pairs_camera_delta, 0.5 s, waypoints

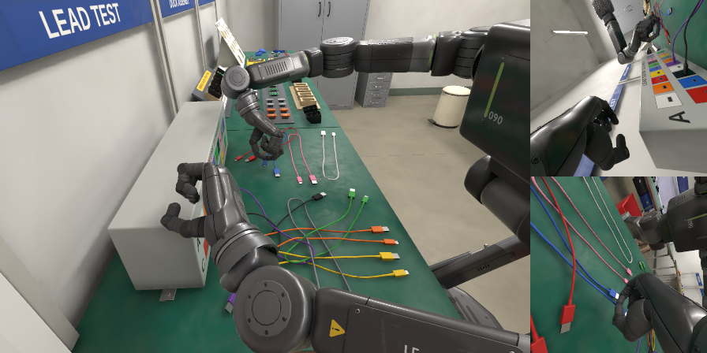R -1 -41 762, -14 97 19, 98 16 -8, 0, tips 17 43 107, 19 54 108, 7 45 64, -10 42 57, -22 41 52. L -130 26 388, -92 -9 38, -28 83 -48, 9, tips 18 -30 107, 18 -64 108, 6 -44 74, -10 -41 66, -21 -39 59. Base. Camera 431, -2 -83 -56

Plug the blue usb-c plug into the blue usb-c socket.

R: position x=-2 y=+15 z=-49 rotation rx=-0.9 ry=+16.4 rz=+4.4 thumb thumb_x=+3 thumb_y=+19 thumb_z=-14 index index_x=+3 index_y=-17 index_z=-12 middle middle_x=+0 middle_y=+0 middle_z=-1 ring ring_x=+0 ring_y=+1 ring_z=-1 little little_x=+0 little_y=+1 little_z=-1 | L: position x=+0 y=+0 z=+0 grip=-1 thumb thumb_x=+0 thumb_y=-1 thumb_z=+0 index index_x=+0 index_y=+1 index_z=-1 middle middle_x=+0 middle_y=+0 middle_z=+0 ring ring_x=+0 ring_y=+0 ring_z=+0 little little_x=+0 little_y=+0 little_z=+0 | base forward=+0 left=+0 turn_left=+0.0
